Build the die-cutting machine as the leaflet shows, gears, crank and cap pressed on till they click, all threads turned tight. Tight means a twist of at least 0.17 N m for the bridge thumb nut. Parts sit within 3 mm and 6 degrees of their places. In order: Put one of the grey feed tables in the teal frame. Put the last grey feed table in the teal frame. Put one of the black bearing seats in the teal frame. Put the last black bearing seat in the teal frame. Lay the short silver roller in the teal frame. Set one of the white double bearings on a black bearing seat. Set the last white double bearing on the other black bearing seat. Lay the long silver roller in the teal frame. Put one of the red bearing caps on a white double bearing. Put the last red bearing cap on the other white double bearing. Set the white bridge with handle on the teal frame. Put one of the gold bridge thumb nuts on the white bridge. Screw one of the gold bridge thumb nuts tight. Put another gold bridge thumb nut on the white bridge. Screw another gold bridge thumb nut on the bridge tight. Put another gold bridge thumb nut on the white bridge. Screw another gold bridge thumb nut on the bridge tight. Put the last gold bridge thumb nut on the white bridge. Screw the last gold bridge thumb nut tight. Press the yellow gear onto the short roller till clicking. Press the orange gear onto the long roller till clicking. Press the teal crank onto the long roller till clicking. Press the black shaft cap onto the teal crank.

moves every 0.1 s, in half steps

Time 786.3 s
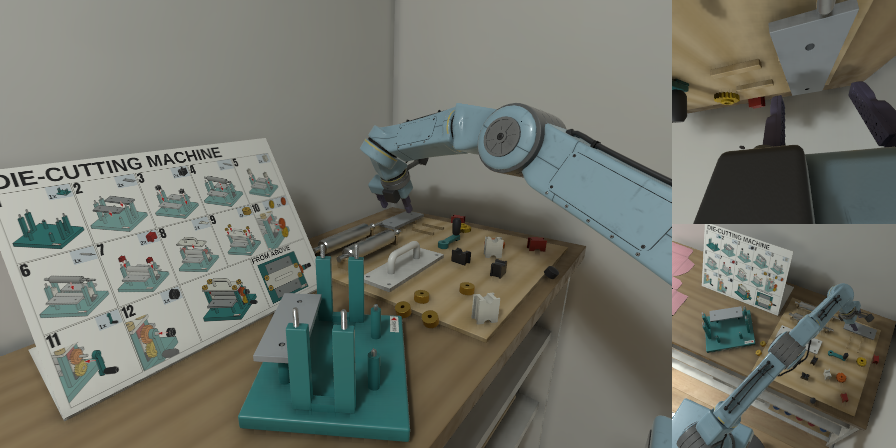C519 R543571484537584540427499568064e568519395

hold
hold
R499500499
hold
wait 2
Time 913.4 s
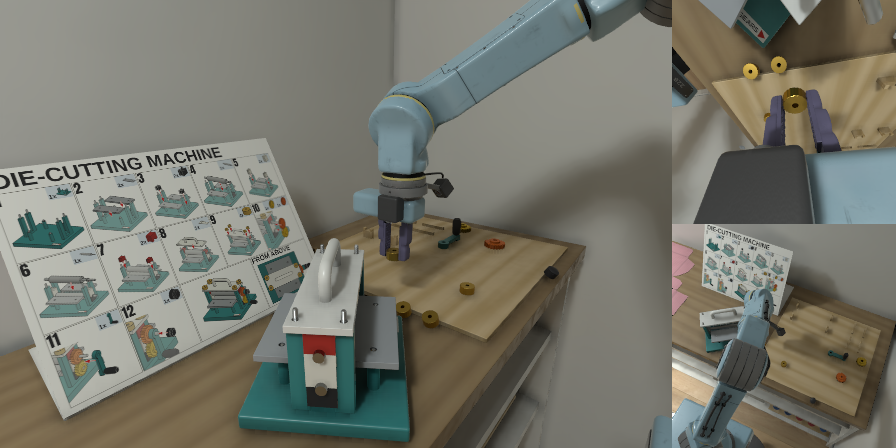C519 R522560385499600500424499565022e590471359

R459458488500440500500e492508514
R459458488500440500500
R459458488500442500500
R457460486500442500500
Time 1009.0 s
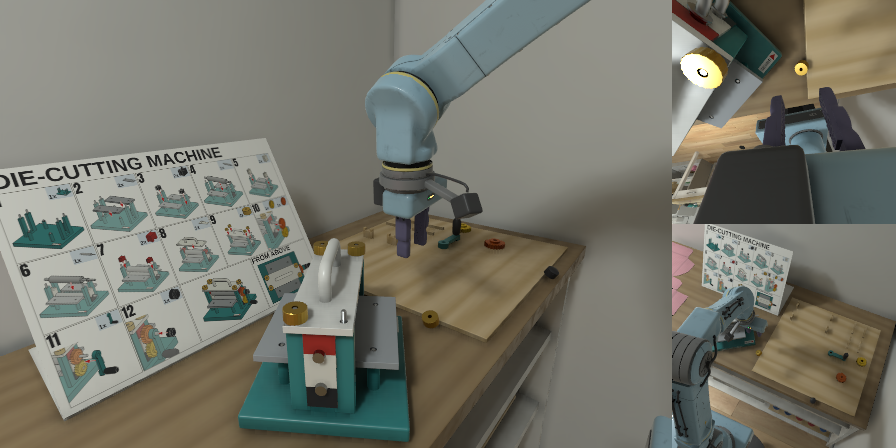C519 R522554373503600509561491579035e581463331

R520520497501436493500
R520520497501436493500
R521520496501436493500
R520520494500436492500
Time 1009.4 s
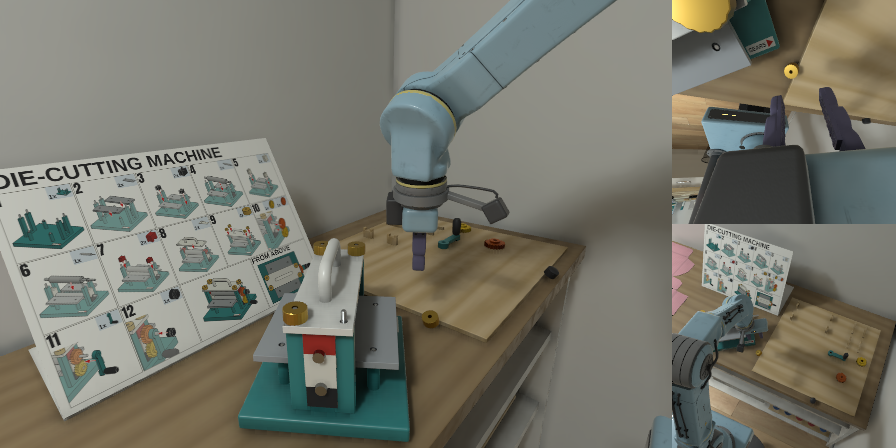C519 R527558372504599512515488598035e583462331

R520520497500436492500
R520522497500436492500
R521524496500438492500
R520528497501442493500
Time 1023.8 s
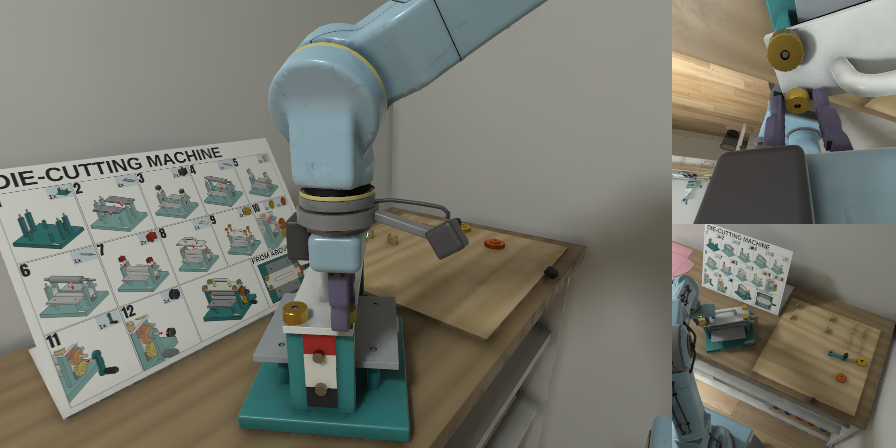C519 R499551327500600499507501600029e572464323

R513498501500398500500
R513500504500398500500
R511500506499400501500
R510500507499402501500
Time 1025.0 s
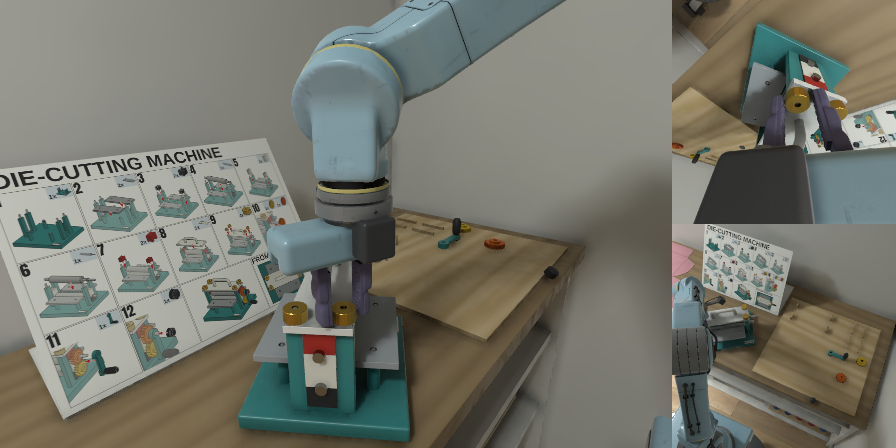C519 R502551332500600499414500448029e576465334

R496500501499470501500
hold
hold
R501500499500528500490
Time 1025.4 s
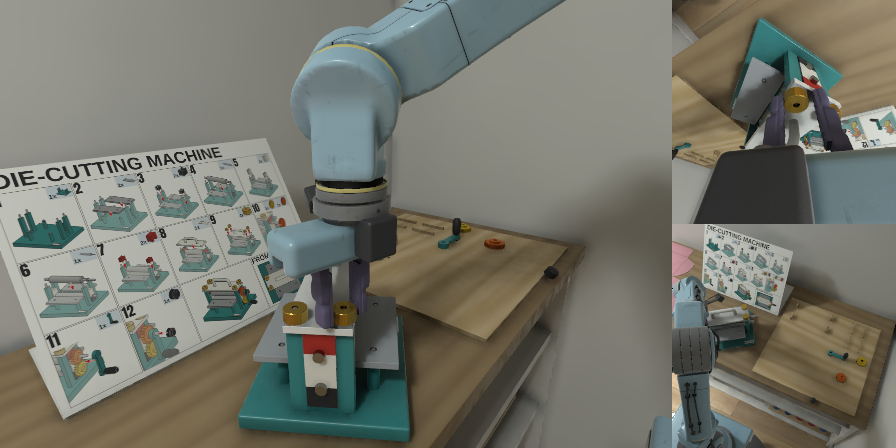C519 R502551333500600499417499444029e576465335

R501500496501558499500
R501500490501580499500
R501500490500594500500
R501500490500600500500
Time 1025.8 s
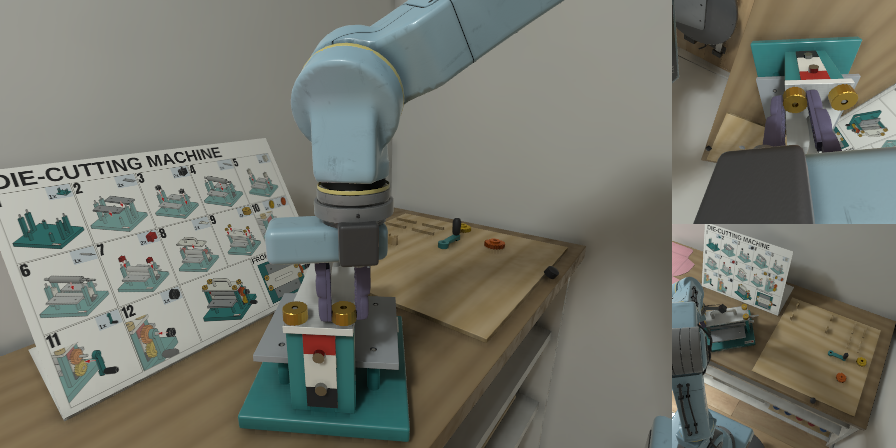C519 R502551331500600499400500504023e575464331

R499500490501602499495
R496500490500602497500
R494500492499602499500
R493500493501602499500
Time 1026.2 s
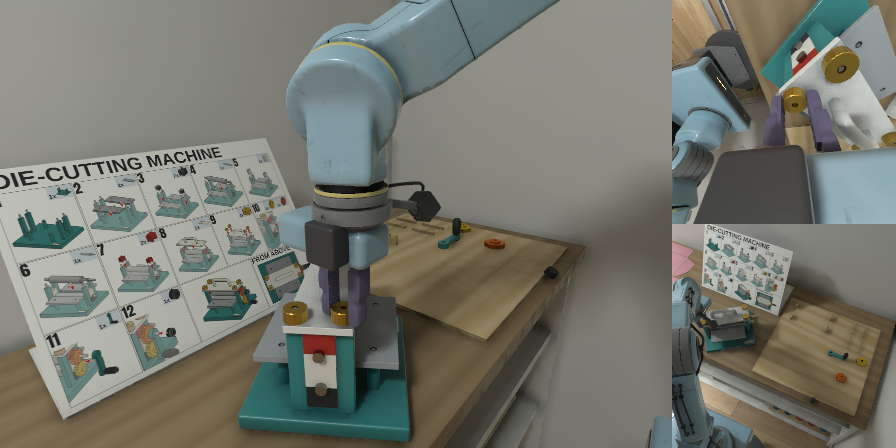C519 R501551329500600499432501574022e574464327

R491500494501600499500
R490500496499602499500
R490500499499602499500
R489500500501600499500
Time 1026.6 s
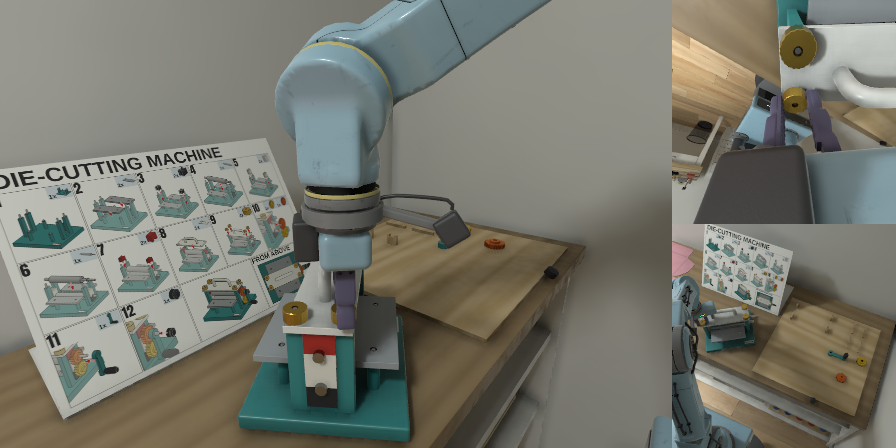C519 R499551328500600499504501600022e573464324

R489500503501602499500
R489500506500602500500
R490500507500600500500
R492500509500602497500
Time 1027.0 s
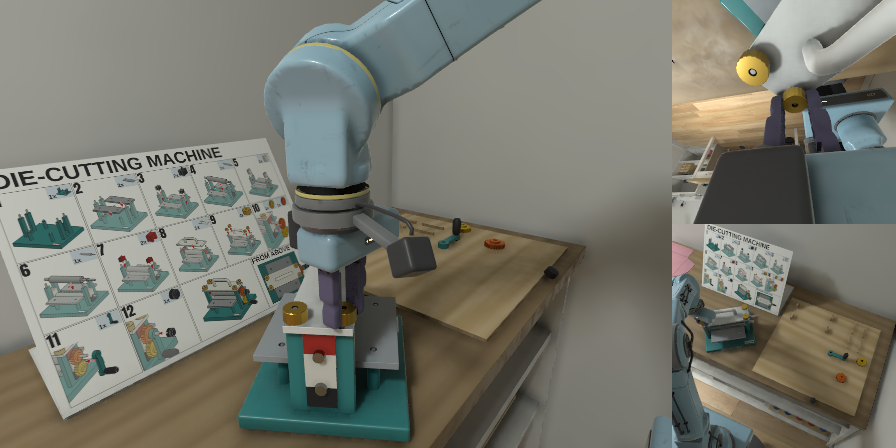C519 R497551329500600499573501569022e570464321

R493502510500606497500
R496502513501606499500
R497502514501606499500
R500502514501606499500
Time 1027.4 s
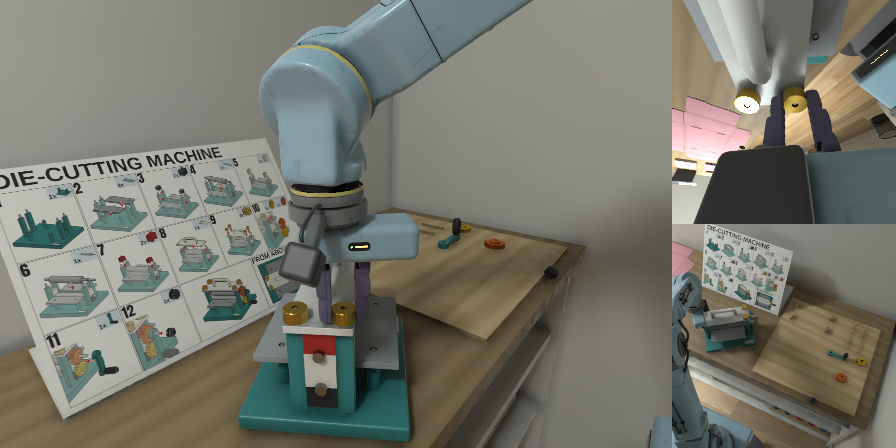C519 R496551331500600499600500494022e569465319

R502502513501606499500
R504502513501606499500
R507502513501606499500
R510502510500606497500
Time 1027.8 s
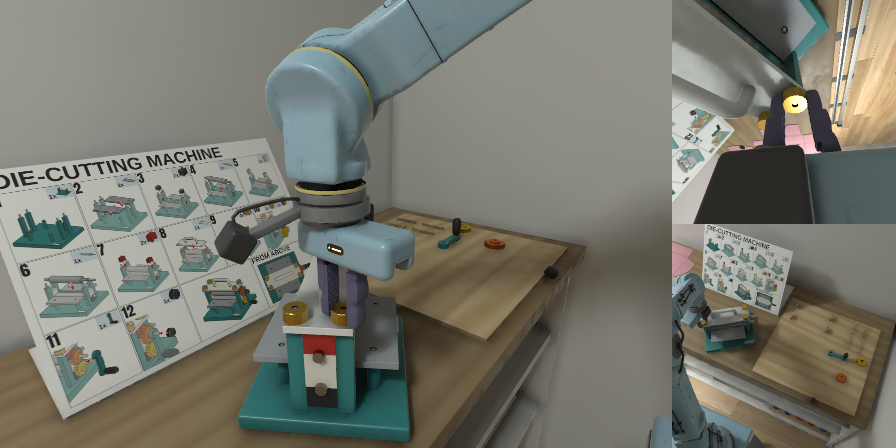C519 R497551333500600499564499423022e569465316

R511502508500606497500
R511500506500600497500
R510500504501584499500
R507500504501554499510
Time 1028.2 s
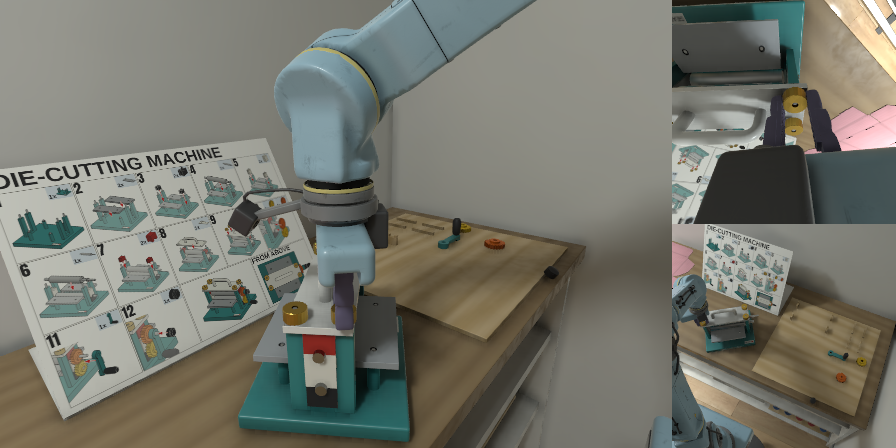C519 R499551333500600499501499400023e569464313

R501500504500500500507
R494500503500450500500
R492500500500418500500
R490502499500402500500
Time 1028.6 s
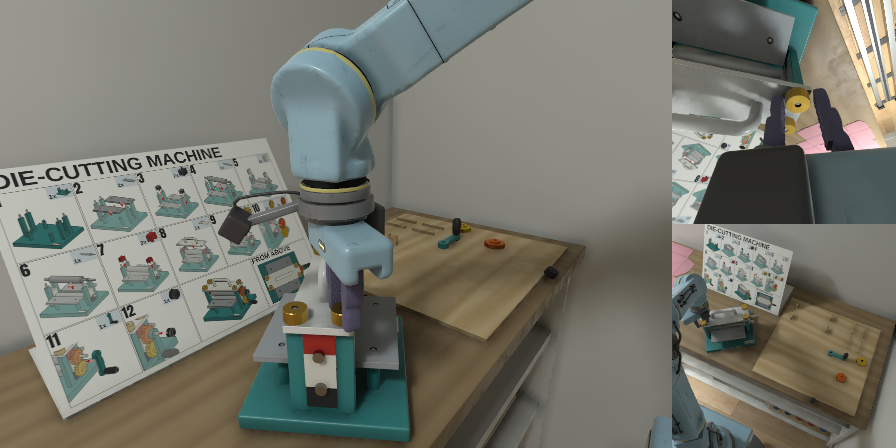C519 R498551334500600499541499409030e569465314

R489502494500396500500
R489500492500396500500
R491500489499394501500
R494500489499394501500
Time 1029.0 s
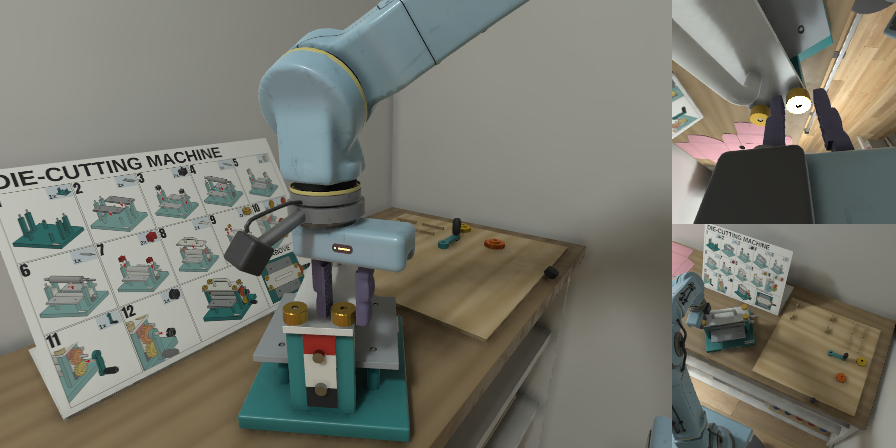C519 R496551332500600499594500467030e568465317

R497500489500394500500
R500500486500394500500
R503500486499392501500
R506500489499394501500
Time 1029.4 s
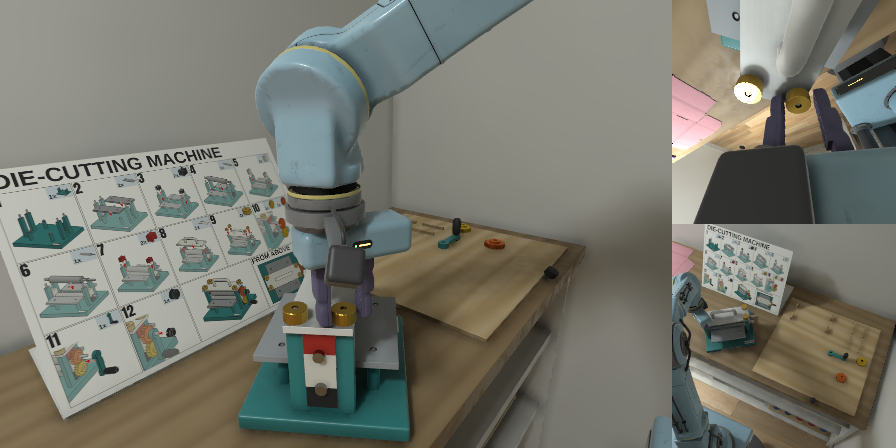C519 R496551329500600499589501546030e569465320

R507500490500396500500
R510500490501394501500
R511500491499394501500
R513498496499396501500
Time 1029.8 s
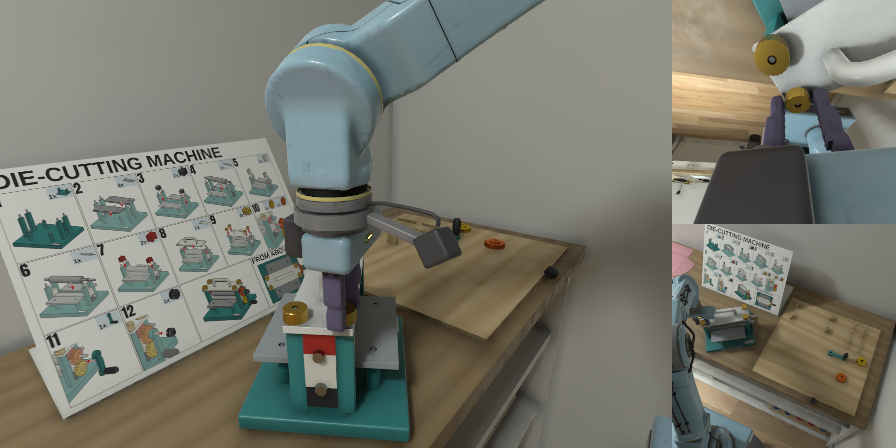C519 R498551327500600499528501596030e571464322

R513500498500398500500
R513500501501398501500
R511500503499398501500
R513500504499400501500
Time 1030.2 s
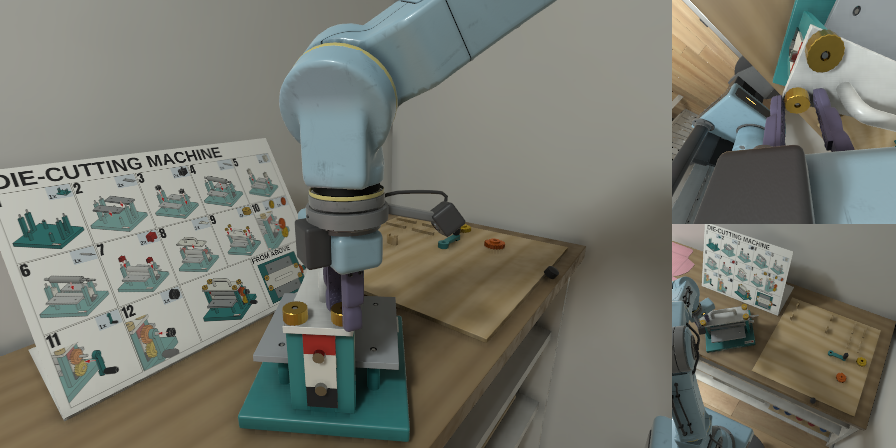C519 R501551328500600499452501588030e573464324

R510500507500402500500e511500520
R509498508500402500500
R506500511499404501500
R504500510499404501500
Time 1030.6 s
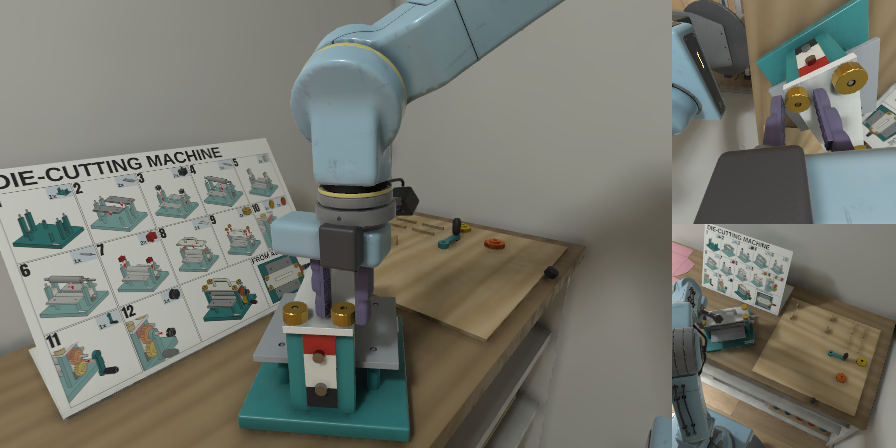C519 R503551330500600499405501532030e575464328

R503500511499402501500
R502500513499400501500
R499502513500404503500
R494502509500418500500
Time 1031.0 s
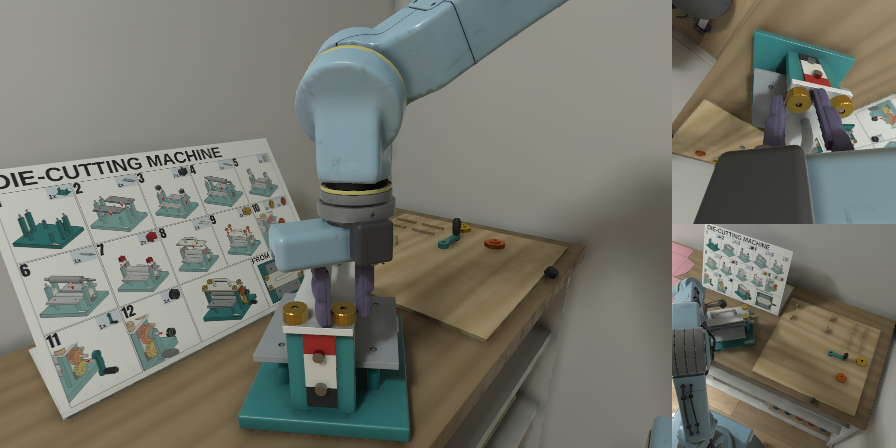C519 R503552332500600499408500460030e576465333

R493500504500438500500
R494500503500468500500
hold
hold
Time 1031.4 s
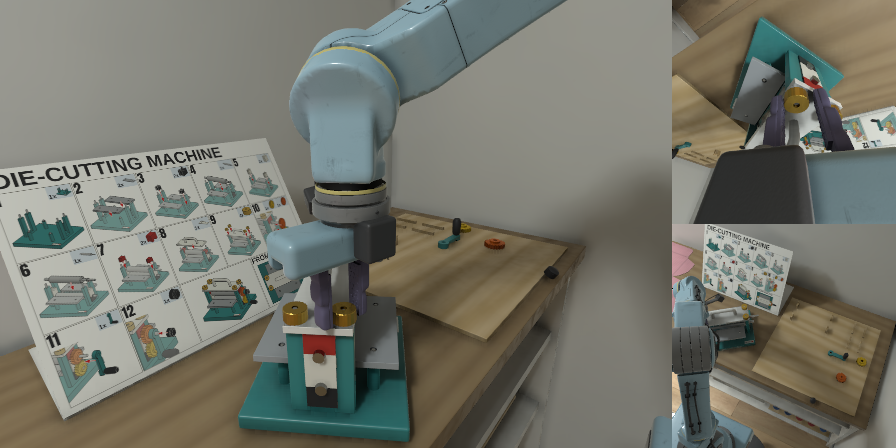C519 R502552333501600499419500442030e575466335

R501500496500528500489
R501500493500558500500
R501498490500580500500
R501500490500594500500
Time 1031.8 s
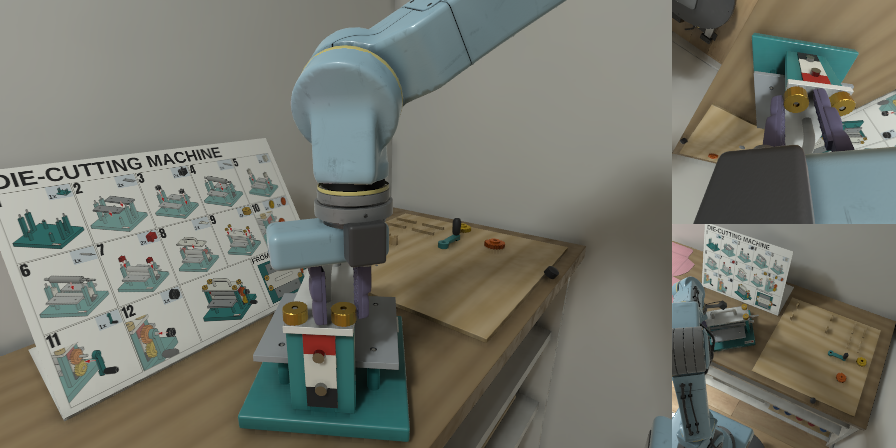C519 R502551331500600499401500486029e575465332

R498500487500600500500
R497500489501602499500
R494500489501602499500
R493500490500602500500
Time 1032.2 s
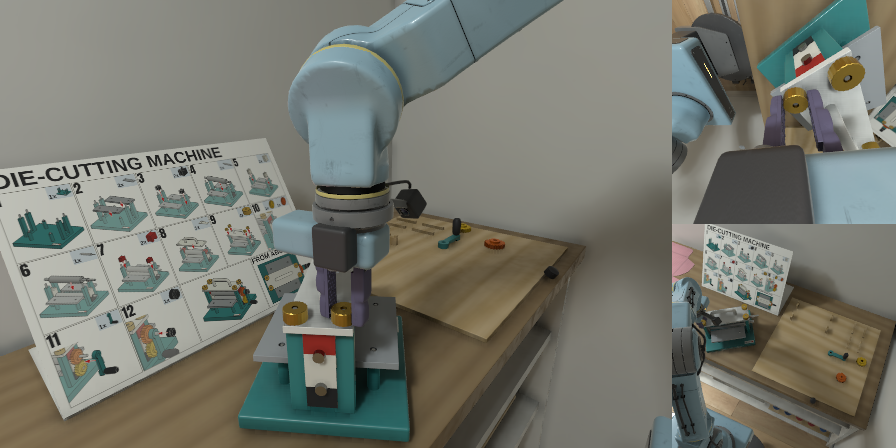C519 R502551329500600499419501559023e575464328

R491500494500600500494
R491500494500602497500
R490500496500602497500
R490500499501602499500
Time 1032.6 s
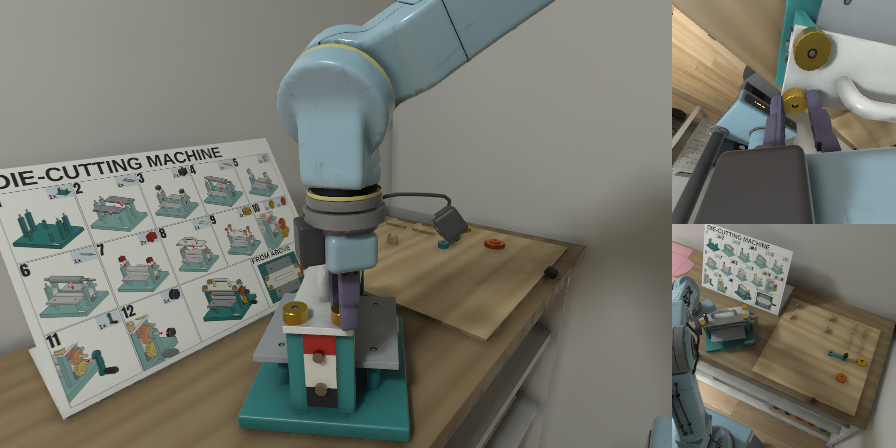C519 R500552328500600499484501599022e573464324

R489500500501602499500
R489500503501602499500
R490500504500602500500
R490500507500602500500
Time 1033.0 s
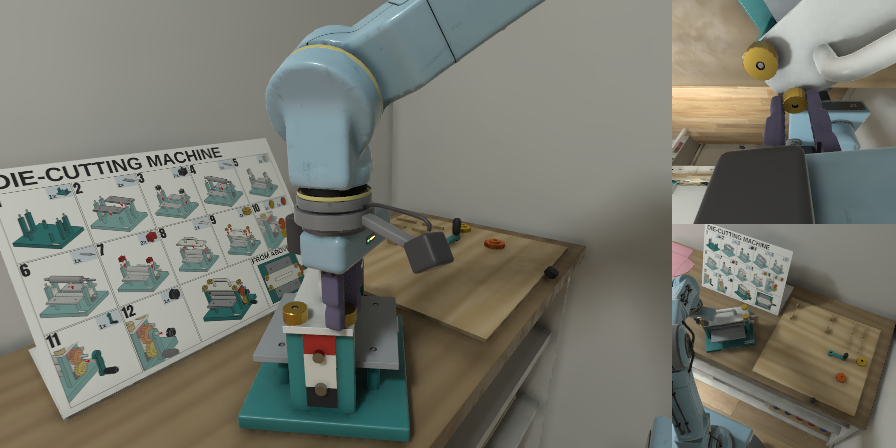C519 R498552328500600499558501581022e571464322

R492500509500604500500
R493500510500604497500
R496500513500606497500
R499500513501606499500
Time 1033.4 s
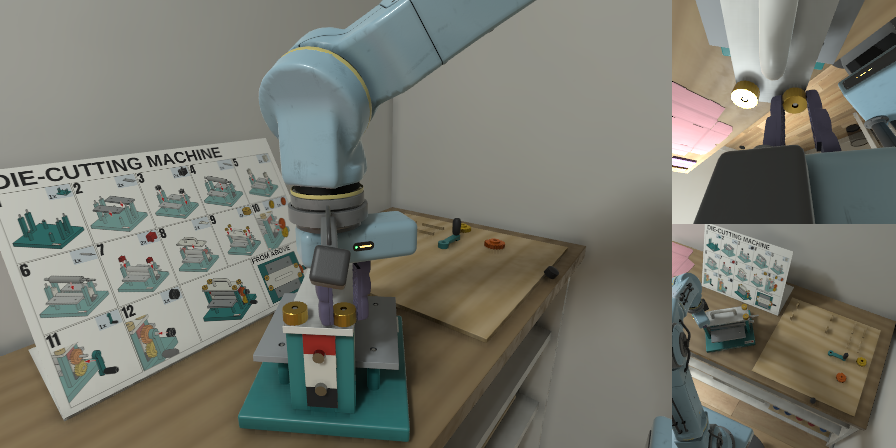C519 R497552330500600499599500514022e569465319

R502500513501606499500
R502500513501606499500
R504500513501606499500
R506500511501606499500
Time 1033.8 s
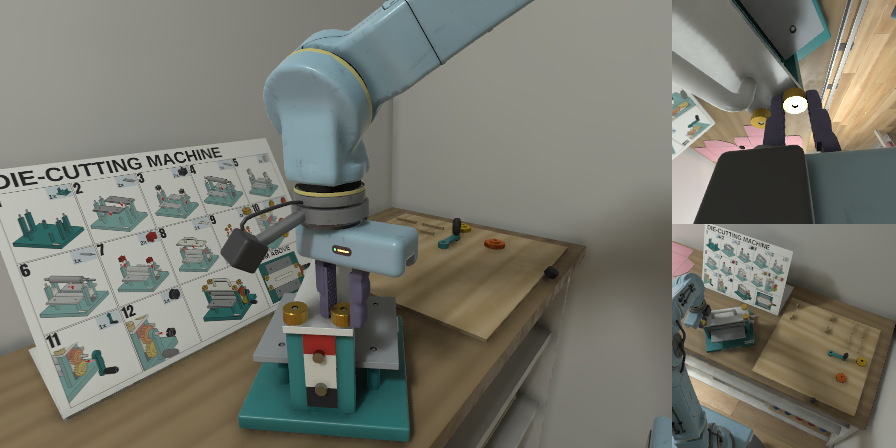C519 R497552332500600499578500438022e568465317

R509500508500606497500
R510500507500606497500
R511500506500600497500
R510500504501584499500
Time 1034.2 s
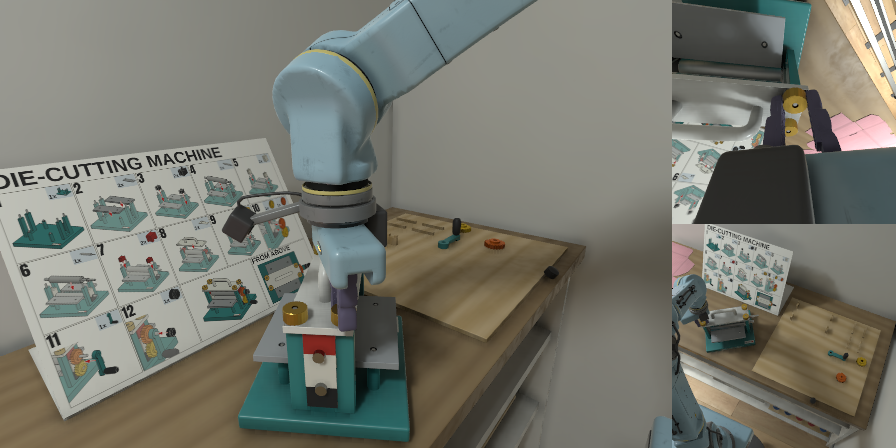C519 R499552333500600499512499401022e569465314

R506500503501554499510
R501500504500500500507
R494500503500450500500
R490500501500418500500
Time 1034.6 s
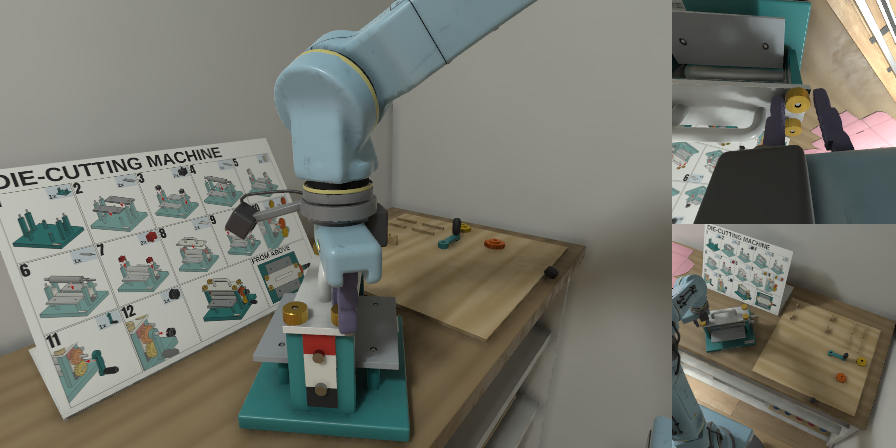C519 R498552334500600499523499403030e569465314

R489500497500400500500
R489500494499394501500
R490500493499394501500
R493500490500394500500
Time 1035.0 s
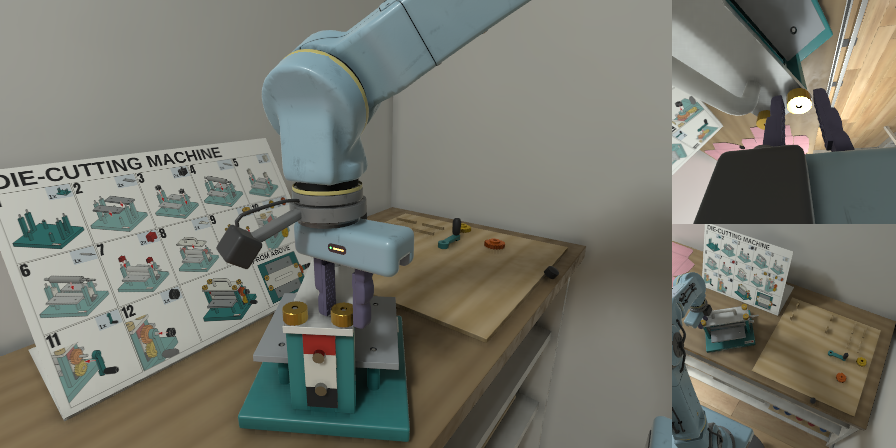C519 R496552333500600499586499449030e568465317

R494500486500392500500
R497500486500392500500
R500500489499394501500
R504500487499396501500
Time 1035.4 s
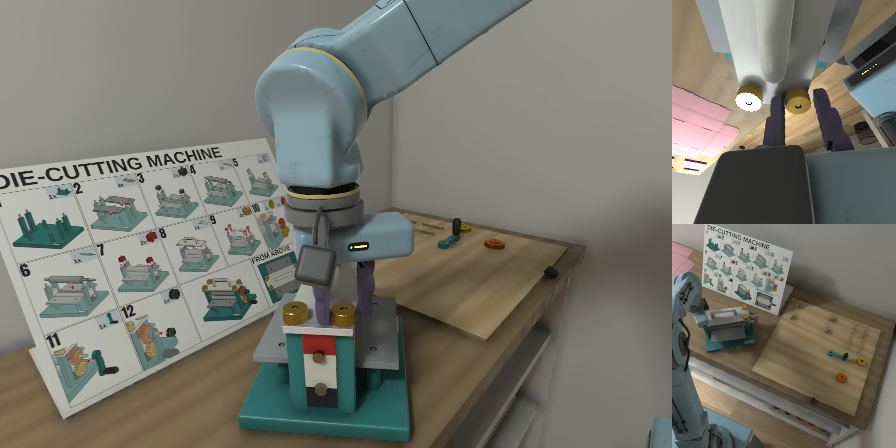C519 R496552330500600499596500528030e568465319

R504500487500396500500
R506500489501396501500
R508500491499396501500
R513498493499396501500
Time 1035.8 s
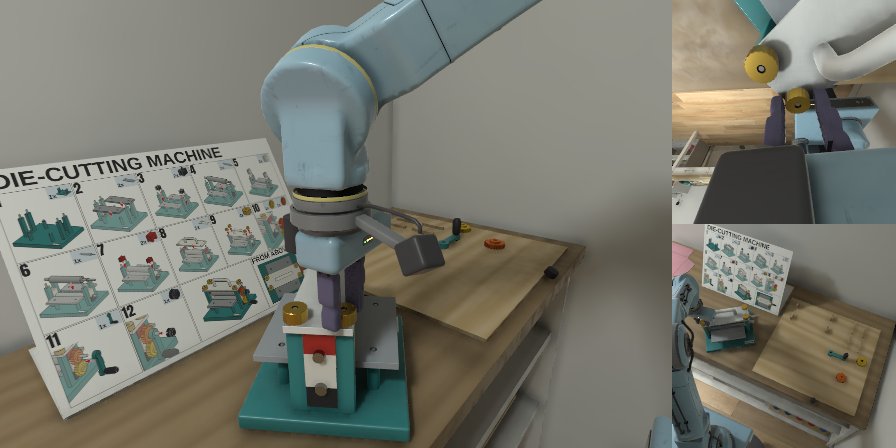C519 R497552328500600499556501583030e570465321

R513500496500394500500
R514500497500396500500
R513500501499398501500
R511500503500400503500
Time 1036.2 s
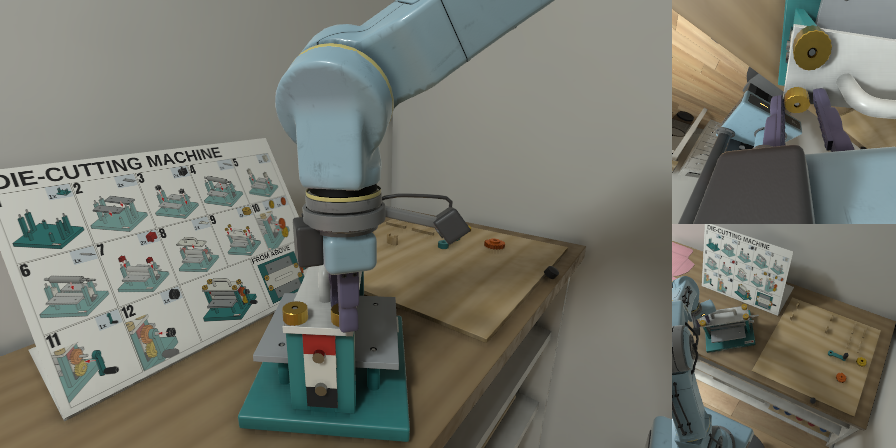C519 R500552328500600499470501595030e573464324

R511500506500400503500e513498518
R510500507500400500500
R510500510500400500500
R506500508499402501500
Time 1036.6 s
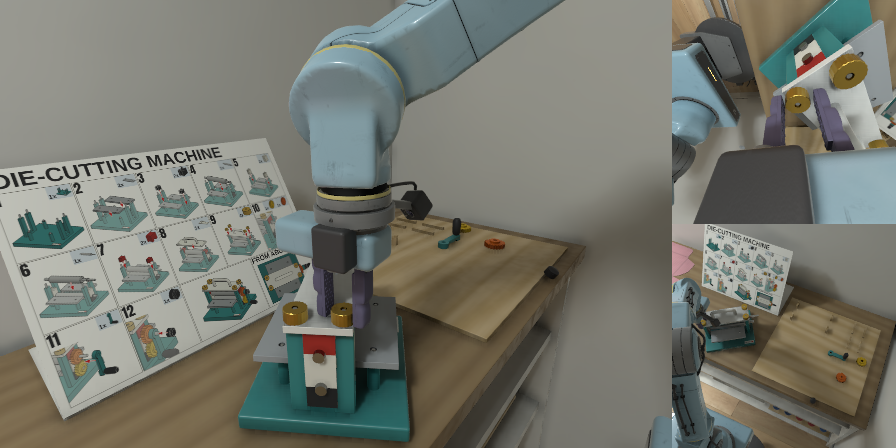C519 R502552329500600499412501548030e575464327

R506500511499400501500
R502500513500400500500
R500500511500400500500
R497500511499412501500
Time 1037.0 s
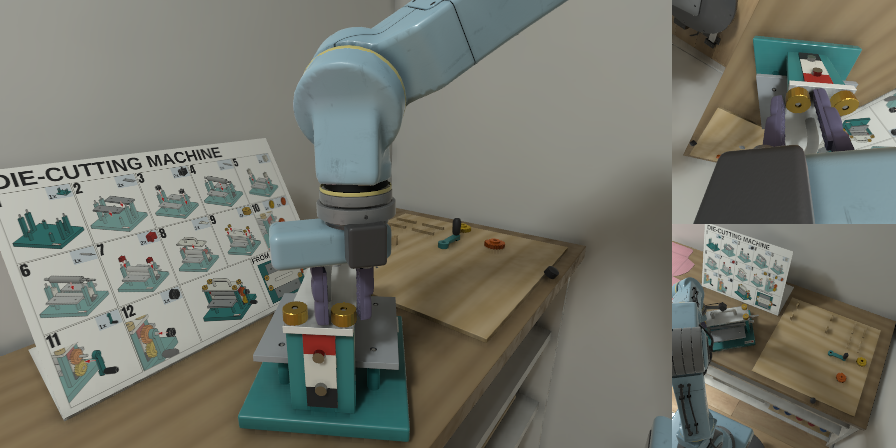C519 R503552332501600499403500474030e576464332

R494500509499428501500
R494500503500454500500
R497500500500482500500
hold
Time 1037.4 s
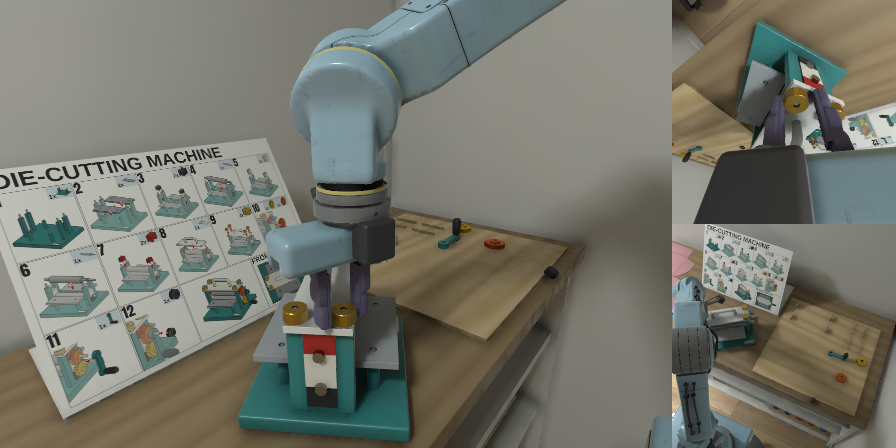C519 R502552332500600499414500448030e575465334

R500500500
R500500500500502500488
R500500497500520500500
R501500496500546500500
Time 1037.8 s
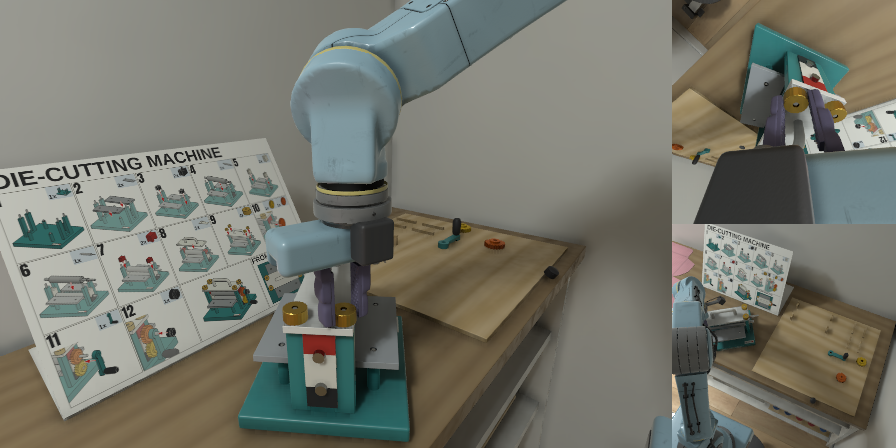C519 R502552332500600499409500458024e575465334

R501500493500570500500
R500500492501588499500
R499500490501598499492
R497500492500600500500
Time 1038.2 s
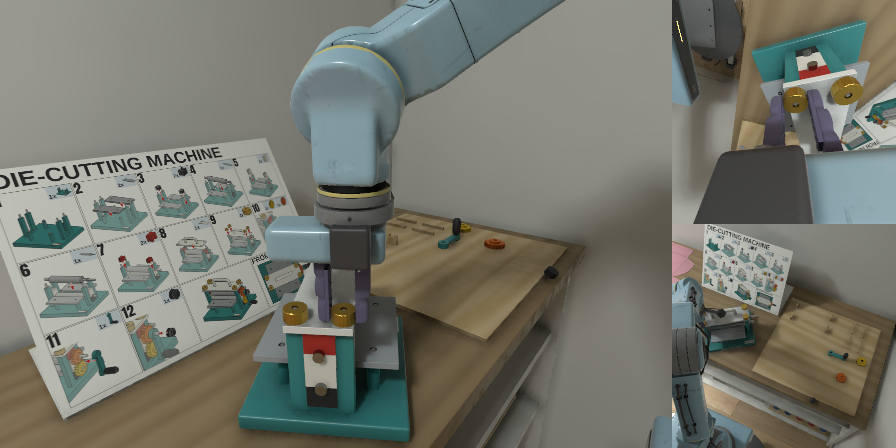C519 R502552330500600499403500525023e575464330

R496500490500600500500
R493500493500600497500
R491500494500600497500
R490500496500600500500
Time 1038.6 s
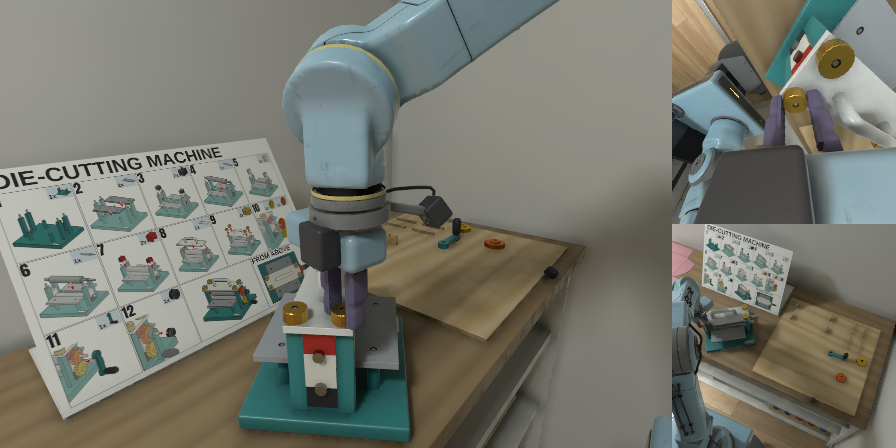C519 R501552328500600499447501585023e574464326

R490500499500600500500
R489500500501602499500
R490502501501602499500
R490502504501604499500
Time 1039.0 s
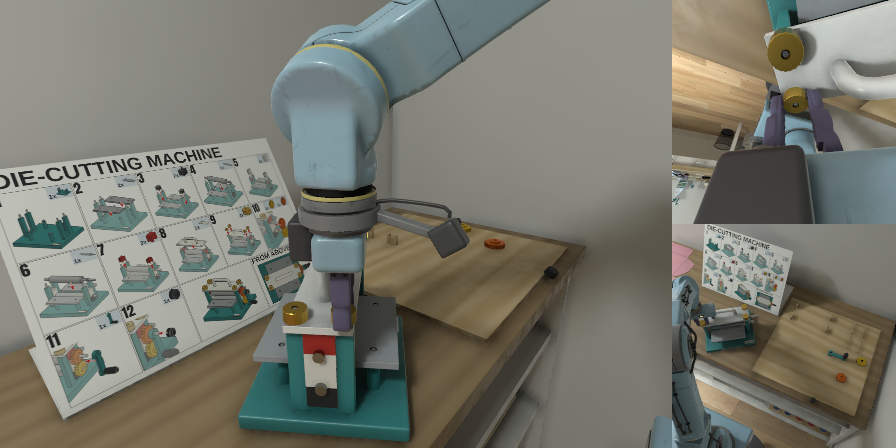C519 R499552328500600499522501598023e572464323

R490502507501604499500
R492502509501606499500
R493502510501602499500
R494502511500604497500
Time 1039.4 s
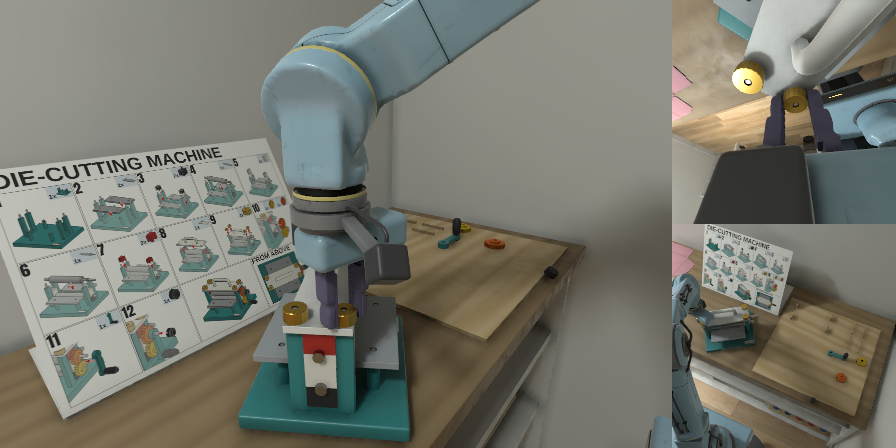C519 R497552329500600499579501561023e570465320

R497502511499604499500
R499502513501606499500
R502502513501604499500
R504502513501604499500
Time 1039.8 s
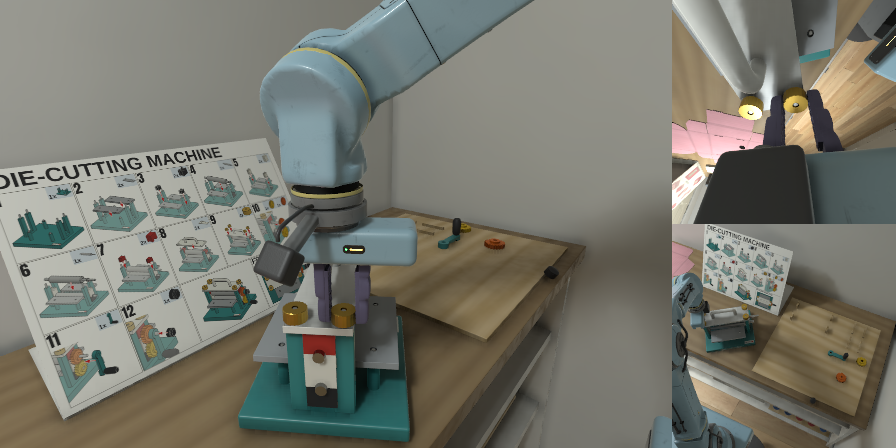C519 R496552331500600499597500476023e569465318

R506500511500596497500
R506500508500578497500
R504500504500554500500
R501500501500524500500
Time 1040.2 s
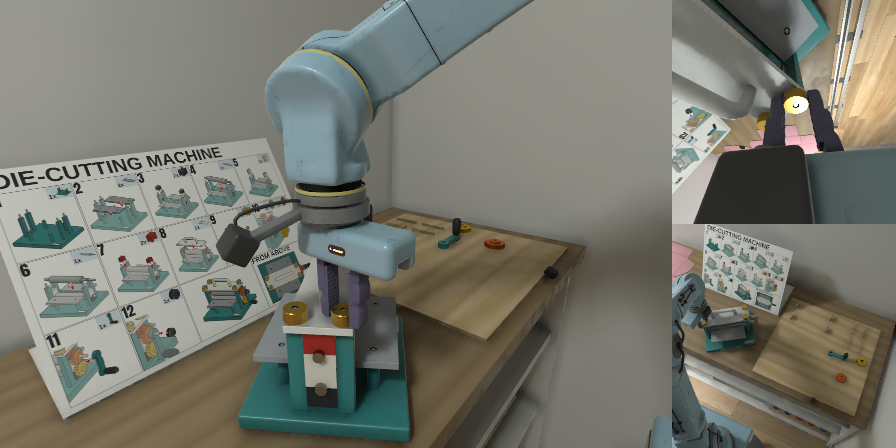C519 R497552333500600499573500432024e568465316

hold
hold
R501500501500522500500
R503500503500544500500
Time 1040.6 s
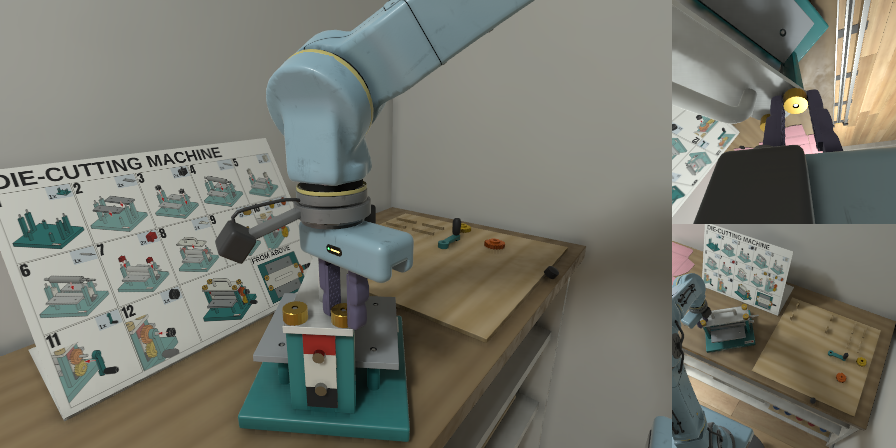C519 R498552333500600499564499423023e568465316

R504500504500550500500
R504500504500546500504
R503500503500530500500
hold
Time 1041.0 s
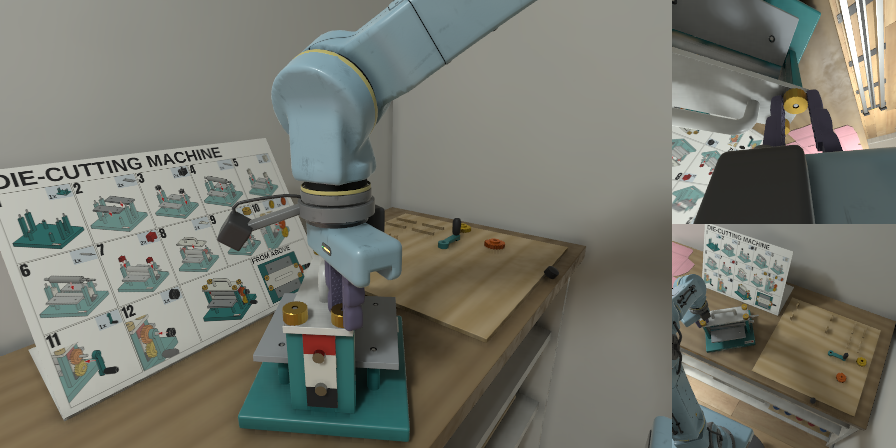C519 R498552333500600499542499409023e569464315

hold
R499500501500502500510
R499500501500502500508
hold
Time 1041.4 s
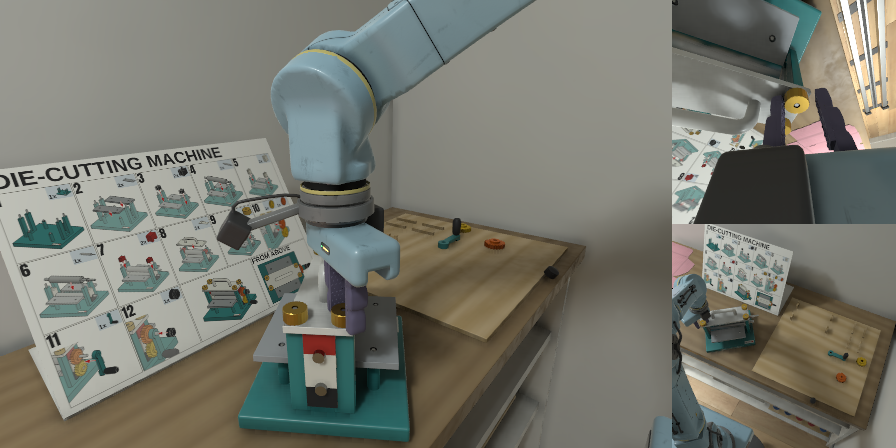C519 R498552334500600499541499409031e569465315

hold
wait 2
R500482503
R500462506
R509442517501504501500
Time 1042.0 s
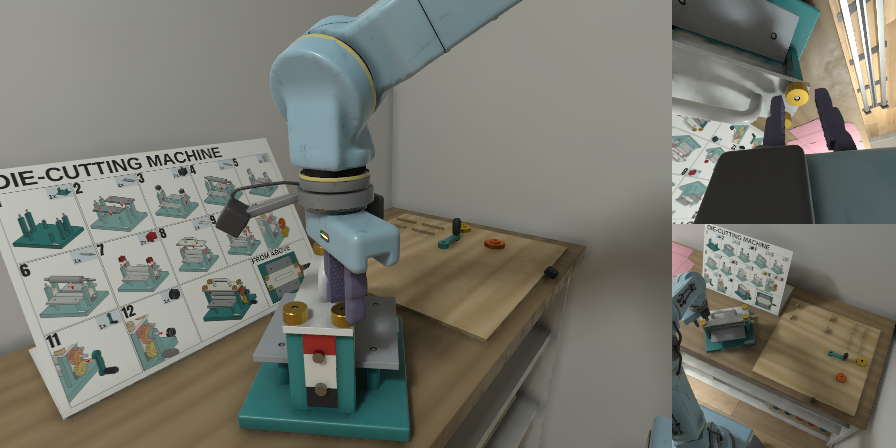C519 R498548334500600499541499409031e570464315

R519434532503508503500
R537448559504514507500
R552476582509520511518
R562500597510524513500
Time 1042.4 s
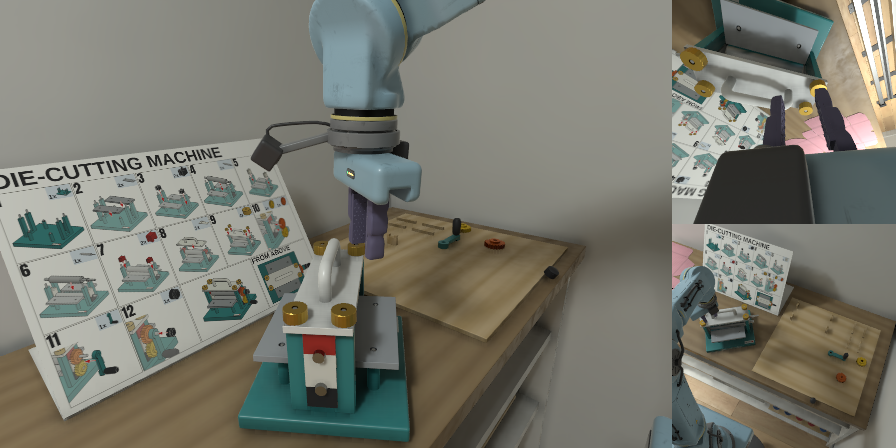C519 R506537346494600503531505405032e580461316

R564516603510526513500
R566524607509526514500
R567524606510526515500
R567524606510524515500
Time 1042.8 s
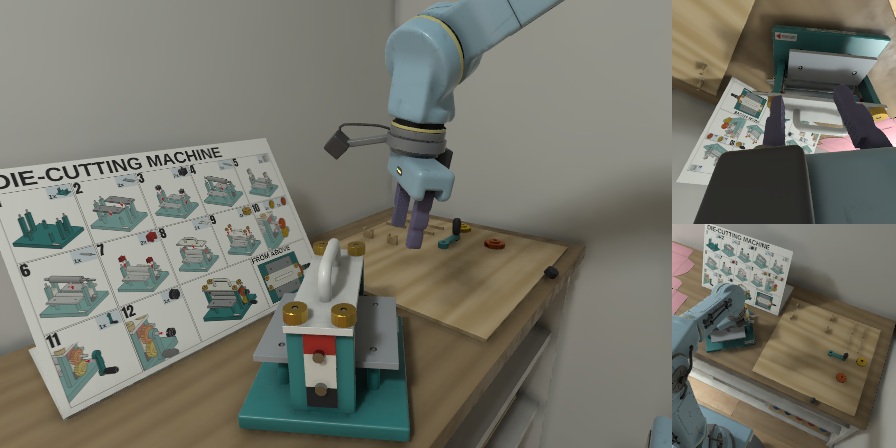C519 R520542370485598512511514402049e588459319

R566524604507524515500
R567526606507526515500
R567524606507526518500
R567524606507524518500
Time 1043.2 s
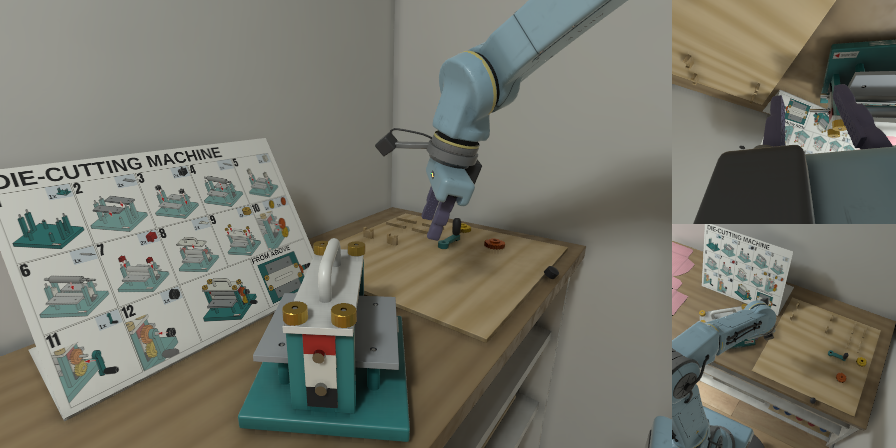C519 R533546390477595520493519402049e588460324

R567524606506524517500
R566524604504524518500
R564524606506522520500
R564524606504522521500
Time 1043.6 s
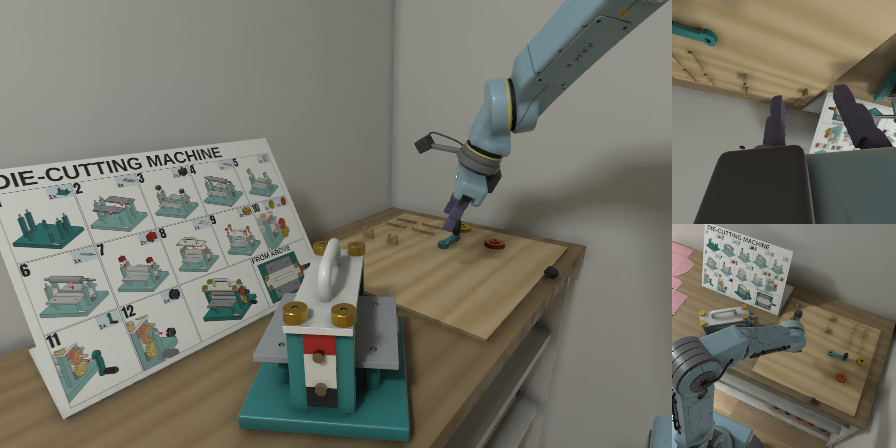C519 R549552417467590530470520407049e587463336

R566524604503522520500
R567524606503522520500
R564524606503522523500
R564524606502520524500
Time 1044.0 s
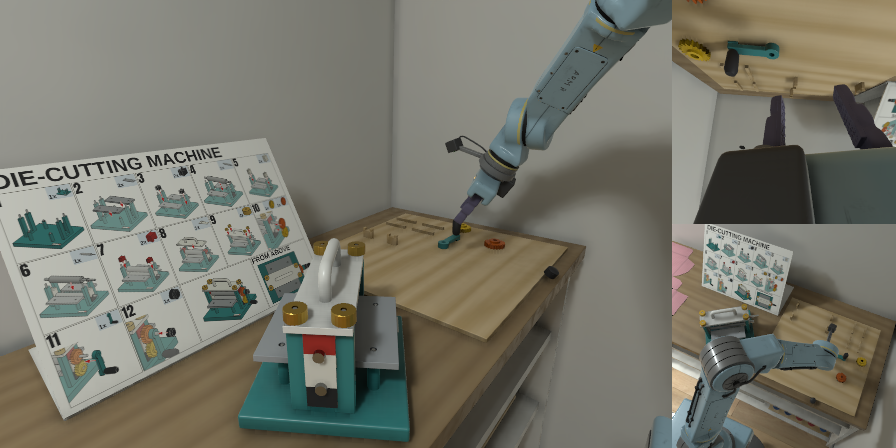C519 R564558440460583538451515414049e589469354

R566524604502520524500e539542586
R563524604502520524500
R559526600503518523500
R549532590502516521500
